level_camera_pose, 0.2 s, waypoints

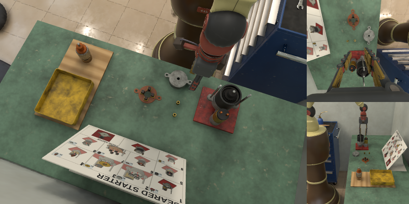R 144 657 269, -2 100 0, 32 1 95, 46. Base. Camera 1741, 1 96 28, 100 -1 0
R536664317498600500532501595046 B500500500

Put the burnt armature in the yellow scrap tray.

R550666315499600499532501595046
